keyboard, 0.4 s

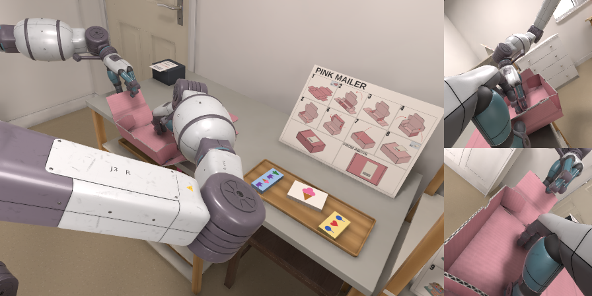R -131 618 862, 10 99 13, -71 -2 70, 87, tips 20 4 153, 29 111 155, 5 111 155. L -287 536 968, 35 88 -31, -66 47 58, 29, tips 24 -24 133, 25 -92 135, 9 -54 93. Base. Camera 641, 5 60 80, 100 -9 0

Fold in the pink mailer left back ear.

R> x1 L> d13 f22 w56 i4 j5 x1
